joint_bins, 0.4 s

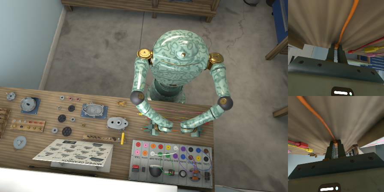R joints 110 9 -128 81 129 -120 18, 533 -207 16, 2 -71 -71, 100 3 0, 11. L joints 110 12 -127 84 130 -122 22, 520 220 16, -2 71 -71, -100 -2 0, 11. Torso joints 266. Base. Camera 800 -203 1477, -34 -2 -94, -7 100 1

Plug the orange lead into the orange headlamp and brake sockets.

149 157 149 144 126 150 135 0 147 139 151 136 134 149 140 0 128 128 128 128
